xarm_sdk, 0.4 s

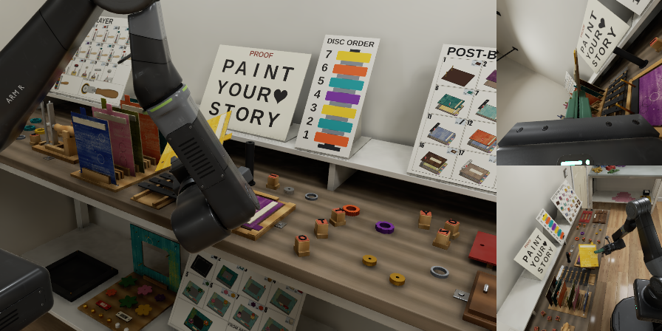R 458 -231 148, 80 57 17, 42 -34 -84, 1. Base. Camera -243 -716 462, 82 43 -37, 47 -88 2
arm.set_servo_cartesian([457.7, -231.0, 148.1, -78.6, -30.5, -60.5])
arm.set_gripper_position(8)
base.move(0.0, 0.0, 0.0)

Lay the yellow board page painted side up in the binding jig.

arm.set_servo_cartesian([447.7, -275.5, 126.8, -85.4, -9.0, -73.7])
arm.set_gripper_position(0)
base.move(-0.1, 0.1, 0.0)
